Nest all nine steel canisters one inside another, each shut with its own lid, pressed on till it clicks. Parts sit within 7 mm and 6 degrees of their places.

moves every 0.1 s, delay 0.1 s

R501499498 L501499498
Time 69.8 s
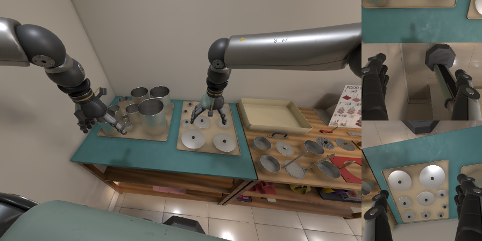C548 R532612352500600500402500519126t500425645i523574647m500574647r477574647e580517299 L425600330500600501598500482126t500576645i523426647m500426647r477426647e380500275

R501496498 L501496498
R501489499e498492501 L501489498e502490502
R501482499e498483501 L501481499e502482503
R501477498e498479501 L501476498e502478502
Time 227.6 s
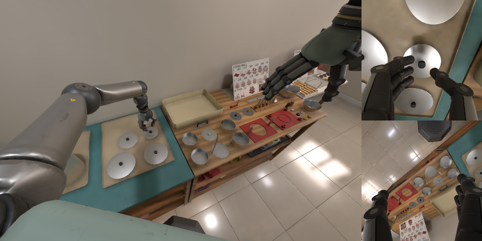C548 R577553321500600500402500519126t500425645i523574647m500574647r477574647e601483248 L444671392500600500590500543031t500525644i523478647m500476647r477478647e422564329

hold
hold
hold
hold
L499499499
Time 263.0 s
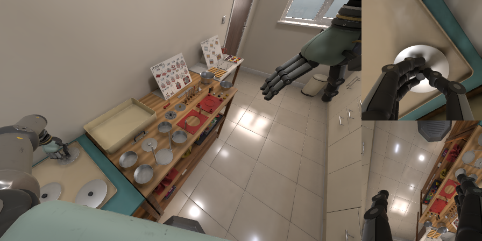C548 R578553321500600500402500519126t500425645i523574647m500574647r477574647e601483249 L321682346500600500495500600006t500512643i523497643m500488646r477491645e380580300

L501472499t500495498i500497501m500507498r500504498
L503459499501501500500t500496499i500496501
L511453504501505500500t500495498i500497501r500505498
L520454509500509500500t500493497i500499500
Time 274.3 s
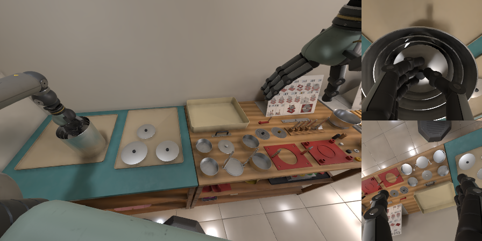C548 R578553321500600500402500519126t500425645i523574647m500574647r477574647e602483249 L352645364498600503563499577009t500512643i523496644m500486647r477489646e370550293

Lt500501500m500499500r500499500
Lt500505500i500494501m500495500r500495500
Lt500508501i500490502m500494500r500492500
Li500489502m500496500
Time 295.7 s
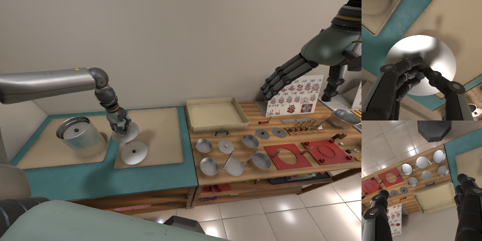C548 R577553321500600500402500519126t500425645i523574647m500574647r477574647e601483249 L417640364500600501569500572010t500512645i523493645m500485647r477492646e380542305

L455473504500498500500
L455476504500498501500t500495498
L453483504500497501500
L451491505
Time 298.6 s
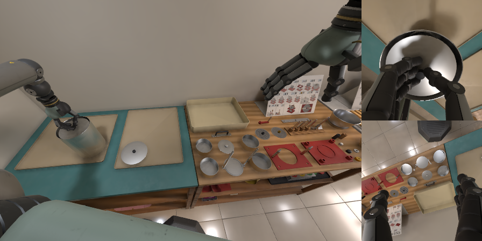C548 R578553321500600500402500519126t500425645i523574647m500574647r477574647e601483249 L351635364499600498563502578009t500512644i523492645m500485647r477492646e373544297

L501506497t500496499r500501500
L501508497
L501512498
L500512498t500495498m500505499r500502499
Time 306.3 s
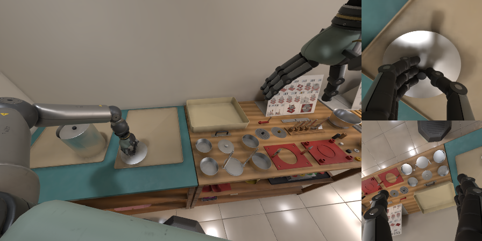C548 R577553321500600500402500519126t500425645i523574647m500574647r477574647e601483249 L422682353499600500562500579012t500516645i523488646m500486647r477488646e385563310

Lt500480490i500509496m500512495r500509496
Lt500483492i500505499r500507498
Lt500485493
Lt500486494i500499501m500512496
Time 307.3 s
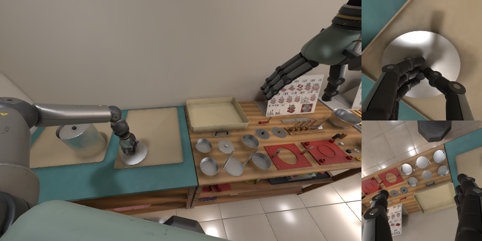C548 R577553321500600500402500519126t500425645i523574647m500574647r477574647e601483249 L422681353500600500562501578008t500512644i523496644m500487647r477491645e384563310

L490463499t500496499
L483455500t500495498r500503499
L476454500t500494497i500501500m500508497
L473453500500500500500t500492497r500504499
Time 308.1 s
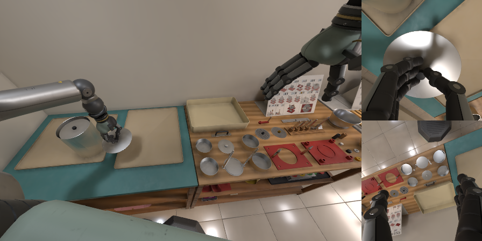C548 R577553321500600500402500519126t500425645i523574647m500574647r477574647e601483249 L406646354500600500562499579008t500512644i523494645m500487647r477491646e371549294

L472455500e495484489
L466467501500501501500e496489491
L459480501e496490491
L451491501t500492497i500501500m500508497e497493493
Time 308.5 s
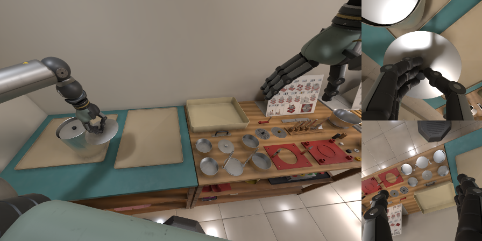C548 R577553321500600500402500519126t500425645i523574647m500574647r477574647e601483249 L392628355500600501562499578008t500512644i523493645m500487647r477491645e367544288

L447497502t500491496i500502499m500509496r500505498e498496495
L447499501e499500498
L447499501t500491497i500501500e501500502
L448499501
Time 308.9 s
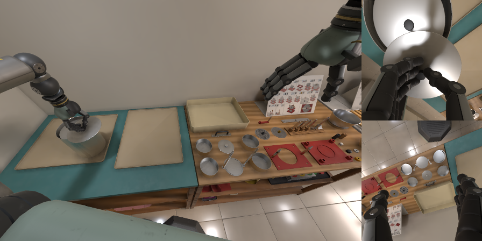C548 R578553321500600500402500519126t500425645i523574647m500574647r477574647e601483249 L370626356501600500563500578007t500512644i523494644m500487647r477491645e365543284

L452498501
L464499500500501501500
L477500500t500493497m500509497
L489500500t500494497i500499500m500508497r500504498
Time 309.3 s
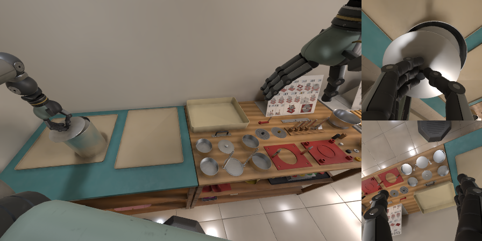C548 R578553321500600500402500519126t500425645i523574647m500574647r477574647e602483249 L349627357501600500563500578007t500512644i523495644m500487647r477491645e367542287

Lt500495498r500504499
hold
hold
hold
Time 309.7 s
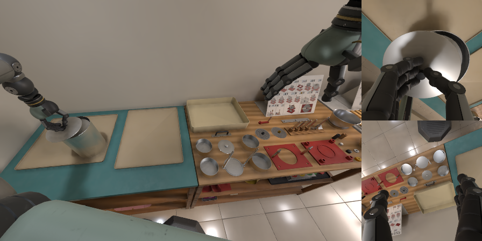C548 R578553321500600500402500519126t500425645i523574647m500574647r477574647e601483249 L346627357500600500563500577008t500512644i523494644m500487647r477491646e368542288

Lm500507498
L502498498
hold
L502498497
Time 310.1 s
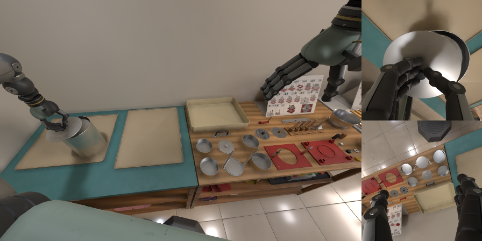C548 R578553321500600500402500519126t500425645i523574647m500574647r477574647e602483249 L346627357500600500563500577008t500512644i523494644m500487647r477491646e367542288

Lt500496498r500503498
Li500499500
L501498499i500499501
L504499504t500494498
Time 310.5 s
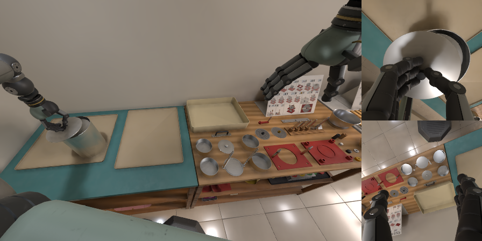C548 R578553321500600500402500519126t500425645i523574647m500574647r477574647e601483249 L346627357500600500563500577008t500513644i523493644m500488647r477491645e367543288

L510500514t500493497i500501500m500507497r500504499
L512502517499500501500
L510505514498500502500
L506507507
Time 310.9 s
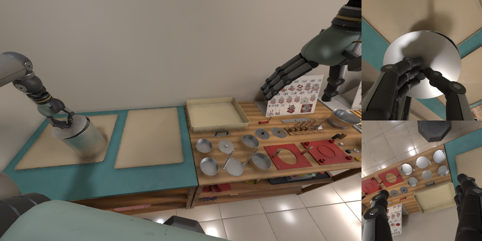C548 R578553321500600500402500519126t500425645i523574647m500574647r477574647e602483249 L350628363499600499563502577008t500513644i523494645m500488647r477491645e371542294

L503507501
L500506497
L500506497
L501507498t500494498
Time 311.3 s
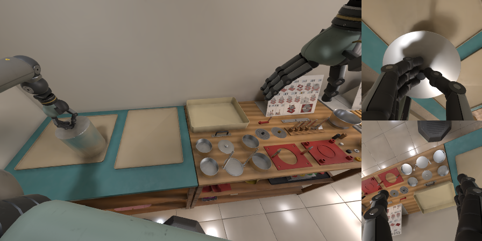C548 R578553321500600500402500519126t500425645i523574647m500574647r477574647e601483249 L350632364498600498563502577007t500513644i523494645m500488647r477491645e373543297

L501510498
L501512498t500493498r500504498
Lt500491496r500503499
Lt500490496i500501499r500504499
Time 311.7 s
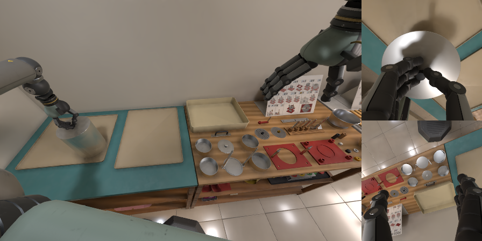C548 R577553322500600500402500519126t500425645i523574647m500574647r477574647e600483250 L350632365498600499563502578008t500512643i523494645m500487646r477491645e373543298

Lt500489496i500502499m500509498
Lt500488495i500502499m500510498r500506498
L500509497t500487495
L500504498t500488495
L500500498i500501500
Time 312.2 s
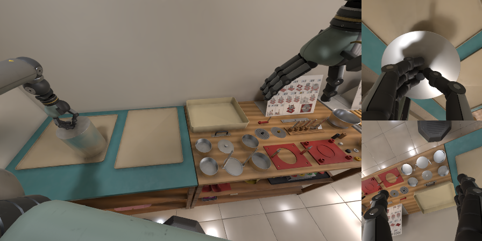C548 R577553322500600500402500519126t500425645i523574647m500574647r477574647e601483250 L350632365498600499563502577007t500511643i523496644m500486646r477491645e373543299

L501497498
L501495498t500490495r500506498
Lt500491496i500499500m500509497r500505498
Lt500492497i500498501m500508497
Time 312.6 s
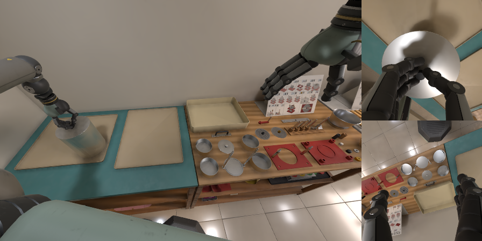C548 R578553321500600500402500519126t500425645i523574647m500574647r477574647e601483249 L351632364498600498563503577007t500511643i523496644m500487647r477490646e374543297

Lt500493497r500504498
Lt500494498i500498501m500507498
Lt500497499i500499500m500504499r500502499
Lt500499500i500501499m500501500r500501500
Lt500500499i500501500m500499500r500499500
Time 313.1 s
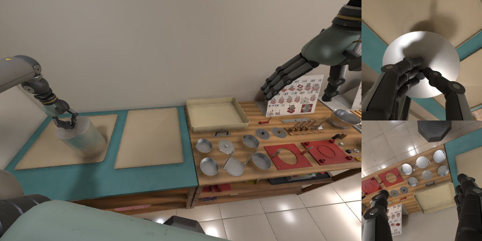C548 R578553321500600500402500519126t500425645i523574647m500574647r477574647e602483249 L351631364498600498563503577008t500512644i523494645m500486647r477490646e373543297

Lt500500499i500499500
Lt500501500m500499500r500499500
Lt500501500i500498500m500499500r500499500
Lt500505500i500494500m500495499r500495500
Lt500509500i500490501m500494499r500492500
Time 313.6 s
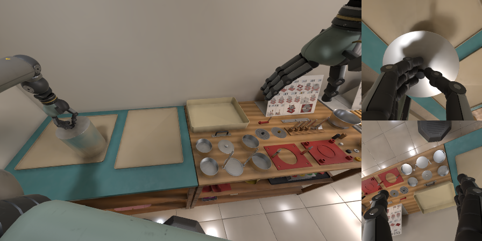C548 R578553321500600500402500519126t500425645i523574647m500574647r477574647e601483249 L351631364498600498563502577011t500513644i523494644m500484648r477488646e373543297

Lt500507501i500490502m500497499
Li500492502r500497500
hold
hold
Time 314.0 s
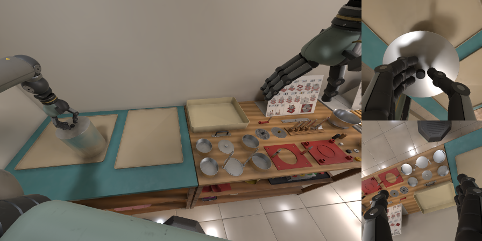C548 R578553321500600500402500519126t500425645i523574647m500574647r477574647e601483249 L351631364498600498563502577022t500520645i523483646m500480647r477481646e373543297

L502492498
L503479498
L512474497501500500500t500504500i500496500m500497500r500496500
L526480494501500499500t500507500i500492500m500493500r500493500
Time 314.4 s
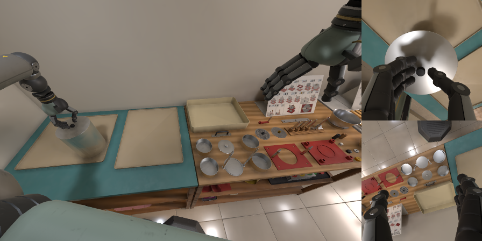C548 R578553321500600500402500519126t500425645i523574647m500574647r477574647e601483249 L351627364498600498563503577023t500521645i523482646m500480646r477481646e373541296

L539488490t500510500i500490500m500490500r500490500e493492487
L547492489t500511500i500489500m500489500r500489500e494492487
L552493488501500499500t500512500i500488500m500489500r500489500e496493492
L555493488t500510500i500491500m500491500r500491500e498493494
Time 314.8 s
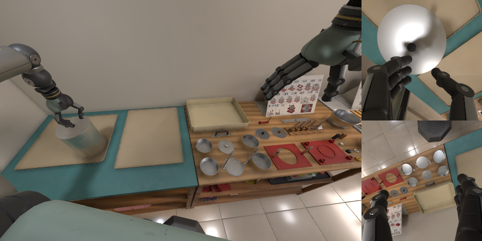C548 R578553321500600500402500519126t500425645i523574647m500574647r477574647e601483249 L366621362499600500563501577041t500529645i523472647m500471647r477471647e369538290

L554493488e500495498
L552494488e504495505
L548494489e506495508
L539495491i500499500e506494507
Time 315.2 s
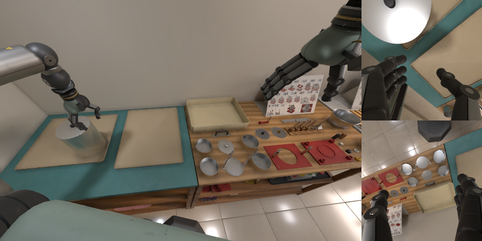C548 R578553321500600500402500519126t500425645i523574647m500574647r477574647e601483249 L389619357499600501563500577058t500538645i523463646m500463647r477463647e368536288

L525497494
L511498496
hold
hold
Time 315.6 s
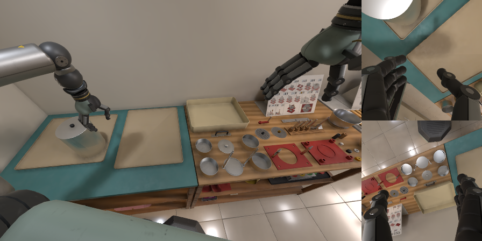C548 R577553321500600500402500519126t500425645i523574647m500574647r477574647e601483249 L400617355499600500563500577059t500539645i523463646m500462647r477463647e370534290

hold
hold
hold
hold
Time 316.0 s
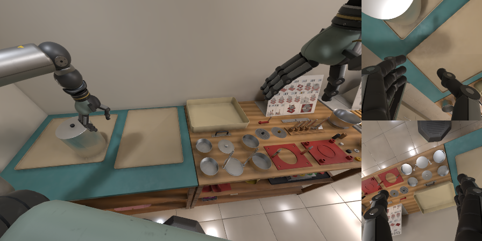C548 R577553321500600500402500519126t500425645i523574647m500574647r477574647e601483249 L401618355500600500563500577059t500539645i523463646m500462647r477463647e370534290

hold
hold
hold
hold
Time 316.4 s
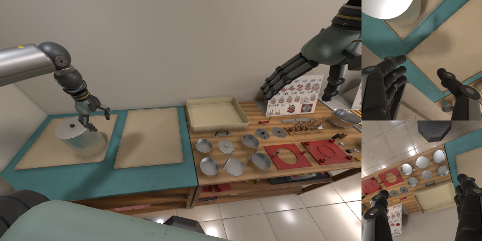C548 R577553321500600500402500519126t500425645i523574647m500574647r477574647e601483249 L400618355500600500563500577059t500539645i523463646m500462647r477463647e370534290

hold
hold
hold
hold
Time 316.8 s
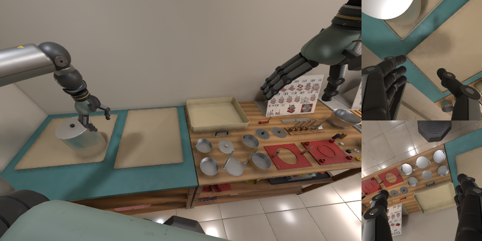C548 R577553321500600500402500519126t500425645i523574647m500574647r477574647e601483249 L400618355500600500563500577059t500539645i523463646m500462647r477463647e370534290

done
